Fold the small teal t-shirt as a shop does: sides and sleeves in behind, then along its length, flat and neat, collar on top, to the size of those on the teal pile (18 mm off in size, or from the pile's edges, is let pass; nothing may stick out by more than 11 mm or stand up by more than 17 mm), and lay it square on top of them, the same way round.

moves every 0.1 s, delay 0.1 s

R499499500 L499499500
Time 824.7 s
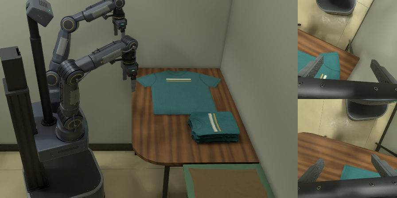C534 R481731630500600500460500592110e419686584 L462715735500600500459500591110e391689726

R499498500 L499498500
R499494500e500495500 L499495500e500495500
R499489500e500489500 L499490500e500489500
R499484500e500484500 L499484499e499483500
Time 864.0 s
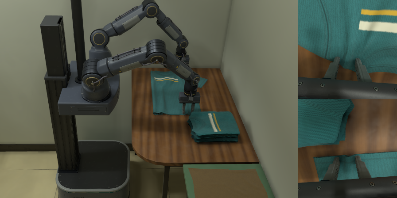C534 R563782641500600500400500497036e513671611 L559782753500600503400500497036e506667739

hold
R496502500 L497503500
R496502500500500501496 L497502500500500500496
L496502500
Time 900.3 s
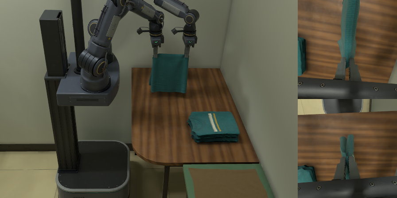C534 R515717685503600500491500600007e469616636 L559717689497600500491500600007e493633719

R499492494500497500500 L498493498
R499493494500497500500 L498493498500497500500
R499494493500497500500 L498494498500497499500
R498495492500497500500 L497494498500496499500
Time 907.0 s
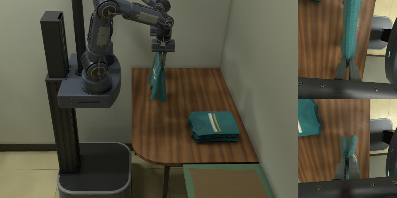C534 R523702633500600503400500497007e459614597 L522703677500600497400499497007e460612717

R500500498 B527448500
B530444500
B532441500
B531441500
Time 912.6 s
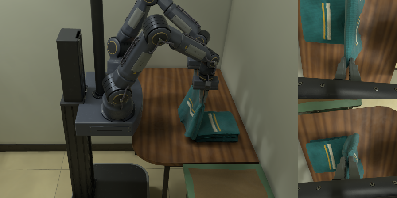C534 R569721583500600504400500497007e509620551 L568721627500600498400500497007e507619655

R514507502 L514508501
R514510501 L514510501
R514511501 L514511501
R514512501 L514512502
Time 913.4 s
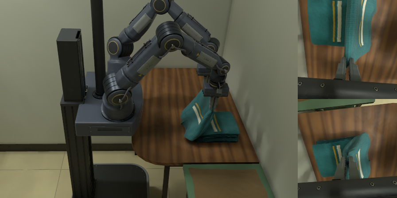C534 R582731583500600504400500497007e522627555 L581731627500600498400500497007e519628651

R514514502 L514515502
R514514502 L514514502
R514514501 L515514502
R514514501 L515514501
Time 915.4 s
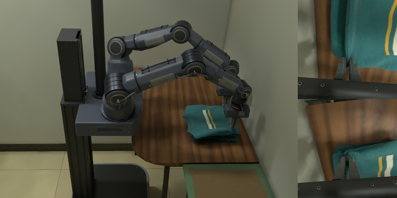C534 R612760584500600504400500497007e548658562 L610760628500600498400500497007e543662646

R509507501 L510508501
R509506501 L509506501
R508506501 L507505501
R506505501 L505505501
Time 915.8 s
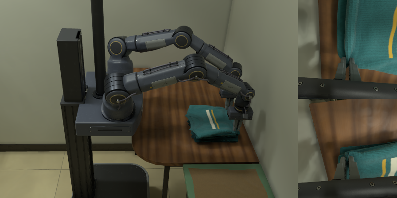C534 R616763584500600504400500497007e550664563 L615763628500600498400500497007e546668646

R504503500 L504503501
R503502500 L503502501
hold
L500502500
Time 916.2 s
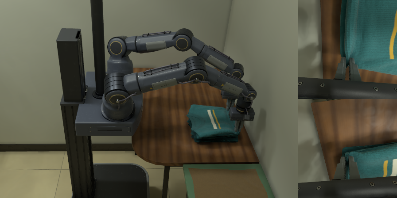C534 R618764584500600504400500497007e551667564 L616764628500600498400500497007e547672646

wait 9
R499501500
hold
hold
hold
hold
hold
hold
hold
hold
R499500500500500499519 L499500501500500499519
hold
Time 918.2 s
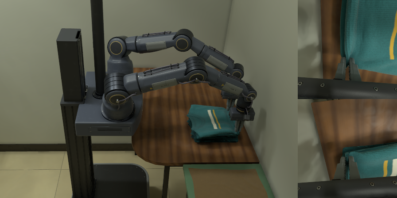C534 R618764584500600504400500497007e551668564 L616764628500600498400500497007e547672646

R499499500 L500499500
R500498500 L500498500
R501496500 L500496500
R501495500499500499500 L501494500500500499500
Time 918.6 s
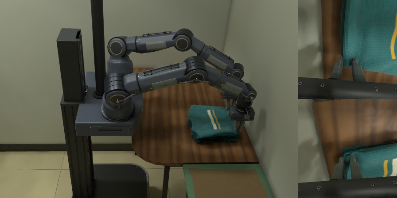C534 R618764584500600504400500497020e551667564 L617764628500600497400500497026e547672646

R502494500 L502494500
R503493501500500499500 L503494501500500499500
R503493501 L503493501500500499500
R501492500500500499500 L502492501
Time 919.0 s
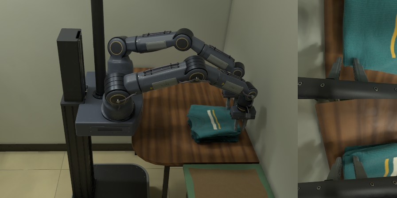C534 R619762584501600503400501497026e551667564 L618762628501600497400501497026e547672646

R500490500500500498500 L500490501500501498500
R500488500500501497500 L498489501500501497500
R499487499500502497500 L498487501500502497500
R499486498 L499486502500502498500
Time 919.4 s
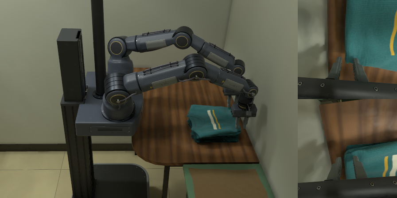C534 R620759584503600503400504498026e550664564 L619758628504600497400504498026e546668647

R499485498501502498500 L499485502499502498500
R498485499501502498534 L498485502499502498534
R497485498501507499500 L496485502499507498500
R496485497502512501500 L495485503499512498500
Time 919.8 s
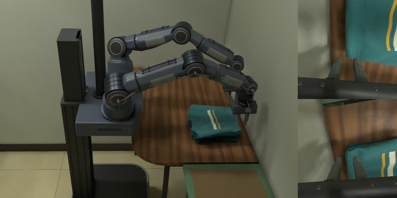C534 R620753583507600504400507501026e548659562 L619753629507600496400507501026e544663648

R493486495504514502500 L493486504499514498500
R490486494504514502500 L490486504499515498500
R487486493503514501500 L486486504498515498500
R484486493503514502500 L483485505498515498500
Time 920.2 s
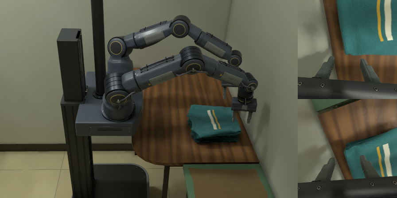C534 R618747581506600507402505519060e545654560 L616747630509599493402510519060e542655651

R483486493504514502500 L482486506498514499500
R482486492504515502500 L481486505499514499500
R481486492503515502500 L480487506499515499500
R480487492503514502500 L479487505499515498500
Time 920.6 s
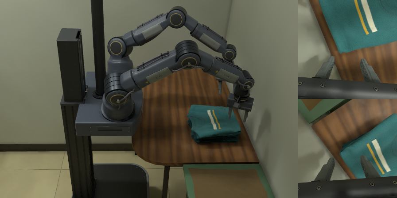C534 R611741578506599511408501540060e540645556 L609741633509599489409513539060e537646658

R480488492503514502500e486483495 L479488506498514498500
R480489492504514502500 L479489505498514499500
R481490494504514502500 L480491504498515499500
R481491493503515502500 L480491503499515499500
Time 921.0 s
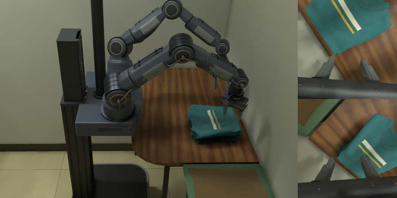C534 R603737576506599515418496558060e533638554 L601737635509598485420516557060e532638664

R481492494503514503500 L480492503498515498500
R479493495504514505500 L479492502498515497500
R478494495504515506500 L477493503498515497500
R477493495503515506500 L476494502497515497500
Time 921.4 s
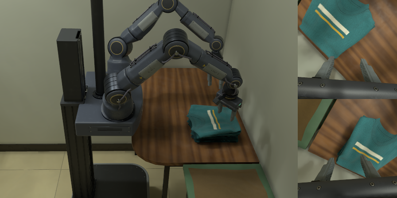C534 R595734573505598519433490573060e527632551 L593733637508598480435520573060e527633671

R475493494503515505500 L474494502497515498500
R474493495503514505500 L474494502497515498500
R475494495503514506500 L475494501498515497500
R476495495504515506500 L475495502498515497500
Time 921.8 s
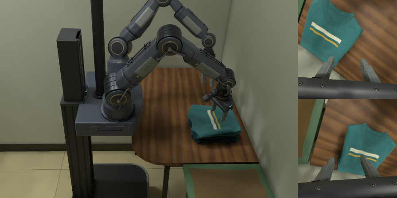C534 R585731571502597523451481585060e521627548 L583731638507597475453525585060e521629678

R477496495504514506500 L477495501497514498500
R478495495503514506500 L478495501497515498500
R482496497503514506500 L482496501497515497500
R485497498503515505500 L485497501498515497500
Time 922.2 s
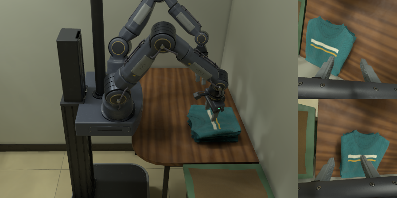C534 R576729570500596528472473592060e515624546 L574729639504595470473530592060e515626685

R489498498503515505500 L489497501498514497500
R492498499503514505500 L492498500498514498500
R496499499502509504500 L495499500498509499500
hold
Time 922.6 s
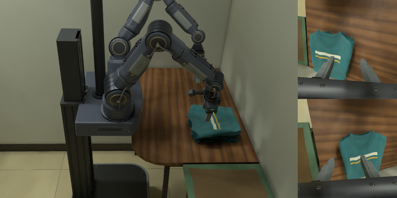C534 R571728569499595533494467594060e512622545 L569728639502594466494534594060e513626689

R499499500
hold
B501500500
B509503500
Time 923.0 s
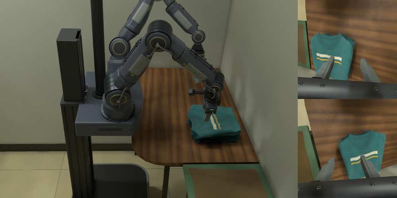C534 R571728569498594533497467594060e512622545 L569728639501594465497535594060e513626689

B523508500
B536513500
B541514499
R501500502500500500500 B533511499
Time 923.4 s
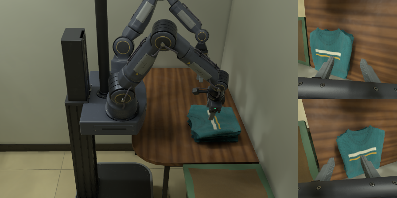C534 R579728572499594533497467594060e520622548 L576728642501594466497534594060e521626693

B520507500
R495498498
hold
hold
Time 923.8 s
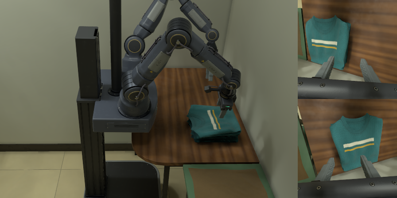C534 R589728576499594533497467594060e529622551 L586728646500594465497535594060e530626696

hold
hold
hold
hold
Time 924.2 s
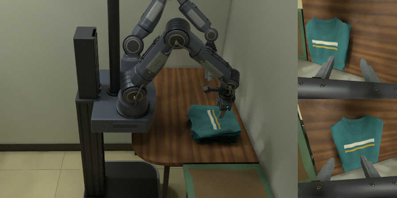C534 R588728575499594533497467594060e529622551 L586728646501594465497535594060e530626696

hold
R499503500e502504500 L499503500e501504500
R499510500e502512500 L499510500e501512500
R499517500e501519501 L499518500e501519500
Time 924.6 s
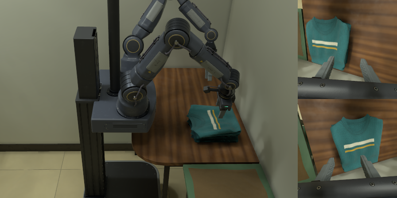C534 R588729575499594533497467594060e529623551 L586729646501594465497535594060e530627696

R499520500e501522501 L499520500e501522500
R499516500e501518500 L499516500e500518500
R499509500e501511500 L499508500e500511500
hold
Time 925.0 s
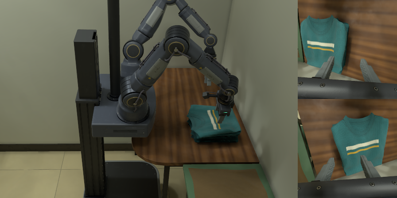C534 R588737575499594533497467594060e529630551 L586736646501594465497535594060e530634696

hold
hold
hold
R500500500505500500490 L500501500495500499490
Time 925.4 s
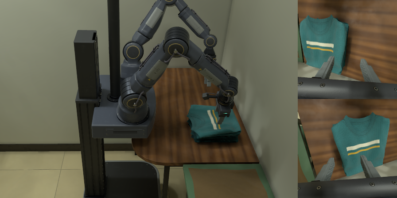C534 R588737575499594533497467594060e529631551 L586737646501594465497535594060e530635696

R502501499511500501500 L502502500490500499500
R504503497513500501500 L504503501487500499500
R506504496513500500500 L506504500486500499500
R507506496513500500500 L507506500487500499500
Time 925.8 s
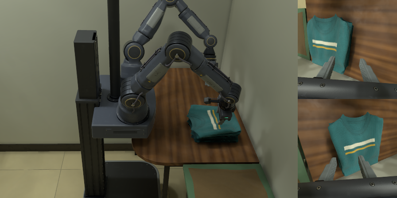C534 R590738575498589546498454589050e531634547 L587738646501588453497547588050e531638701

R509507495514500501500 L509507500487500499500
R510508494514500501500 L510508500487500499500
R511508494513500501500 L511509500487500499500
R511509494513500501500 L511509499486500499500
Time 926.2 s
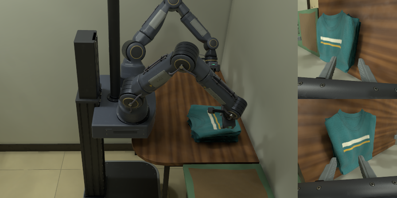C534 R594741572498578563498437578050e537641540 L592741645501578437498563578050e535646710

R511509495513500501500 L511509499487500498500
R511509495513500500500 L511509500487500498500
R511509496513500500500 L510509499487500499500
R510508498513501501500 L510508499487499499500
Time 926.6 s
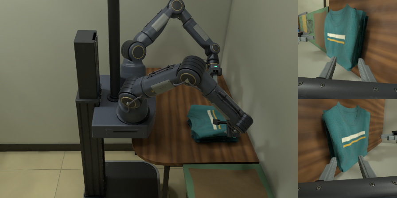C534 R599745570498565576498424565050e543651533 L597745645502564423498577564050e540658718

R509508499513501501500 L509508499487499499500
R508507500512500501500 L508508499488500499500
R508507501511500500500 L508507499489500499500
R508508502511500500500 L508507498489500499500
